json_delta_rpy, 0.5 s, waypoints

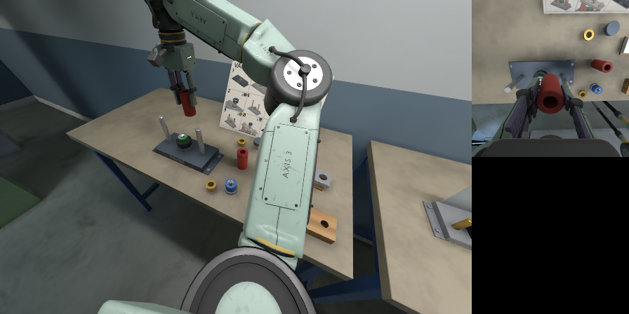R 693 253 236, 0 -1 -100, -33 -95 1, 38. Base. Head 10 46. Camera 236 13 469, 69 12 -72, 17 -99 0

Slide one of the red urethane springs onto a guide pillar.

{"arm": {"position": {"x": 4.2, "y": 124.4, "z": -16.9}, "rotation": {"roll": 0.4, "pitch": -0.2, "yaw": 1.6}, "grip": 0.24}, "base": {"forward": -0.1, "left": -0.2, "turn_left": 0.0}}
